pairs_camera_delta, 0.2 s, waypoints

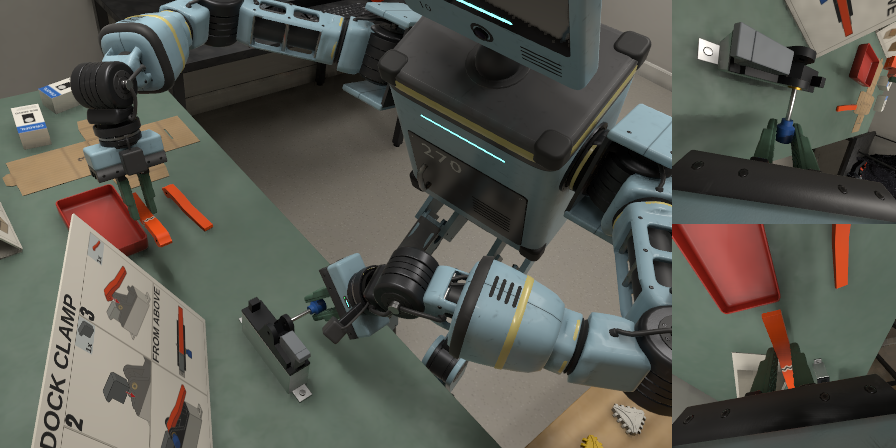R -325 -25 907, 10 88 47, 79 -36 50, 19. L -29 129 853, -58 26 77, -41 -91 0, 20. Base. Camera 772, 11 -72 -69

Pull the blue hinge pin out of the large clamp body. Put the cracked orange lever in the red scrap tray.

R: position x=-43 y=-13 z=+27 rotation rx=+0.0 ry=-0.2 rz=+0.2 grip=-19 | L: position x=+0 y=+0 z=+0 grip=-20
